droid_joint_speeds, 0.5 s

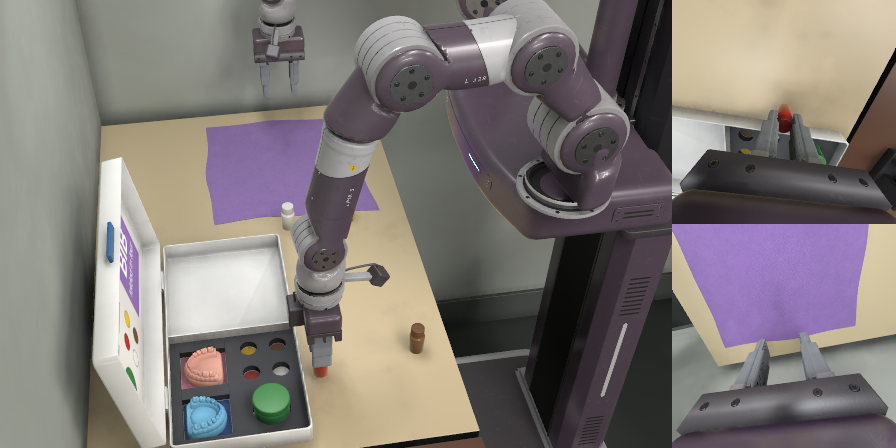R joints 32 42 17 99 0 21 59, 397 -399 111, 1 0 -100, 100 -2 1, 44. L joints 7 35 43 89 0 14 -6, 412 229 57, 0 0 -100, 0 100 0, 20. Torso joints 760. Base. Camera 530 1082 1088, -12 -73 -67, -99 16 0

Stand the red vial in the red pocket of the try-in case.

[0.00, 0.01, 0.00, -0.01, 0.00, 0.01, 0.01, 0.54, -0.04, -0.12, -0.25, -0.09, 0.00, 0.46, 0.04, 0.83, 0.000, 0.000, 0.000, 0.000]
